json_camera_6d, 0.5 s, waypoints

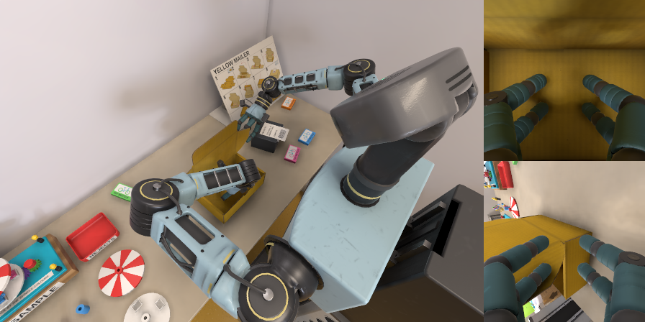R 4 -101 942, -52 85 13, 39 10 92, 32, tips 18 -24 131, 19 24 131, -19 24 131, -19 -24 131. L -59 102 905, -34 30 89, 66 -59 46, 38, tips 18 28 131, 19 -27 131, -19 -27 130, -19 29 131. Base. Camera 1595, 3 -60 -80
{"right": {"position": [0.004, -0.101, 0.942], "rotation": [-0.762, -0.524, 0.381, 0.390, 0.099, 0.916], "gripper": 0.032, "thumb": [0.018, -0.024, 0.131], "index": [0.019, 0.024, 0.131], "middle": [-0.019, 0.024, 0.131], "ring": [-0.019, -0.024, 0.131]}, "left": {"position": [-0.059, 0.102, 0.905], "rotation": [-0.666, -0.746, -0.001, 0.662, -0.593, 0.458], "gripper": 0.038, "thumb": [0.018, 0.028, 0.131], "index": [0.019, -0.027, 0.131], "middle": [-0.019, -0.027, 0.130], "ring": [-0.019, 0.029, 0.131]}, "base": [0.000, 0.000, 0.000]}

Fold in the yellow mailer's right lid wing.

{"right": {"position": [0.022, -0.033, 0.894], "rotation": [-0.617, -0.725, 0.306, 0.450, -0.006, 0.893], "gripper": 0.032, "thumb": [0.018, -0.025, 0.131], "index": [0.019, 0.024, 0.132], "middle": [-0.019, 0.024, 0.131], "ring": [-0.019, -0.025, 0.131]}, "left": {"position": [-0.058, 0.110, 0.911], "rotation": [-0.668, -0.744, 0.002, 0.661, -0.591, 0.462], "gripper": 0.039, "thumb": [0.018, 0.027, 0.131], "index": [0.019, -0.027, 0.131], "middle": [-0.019, -0.028, 0.132], "ring": [-0.019, 0.025, 0.132]}, "base": [-0.001, 0.000, 0.000]}
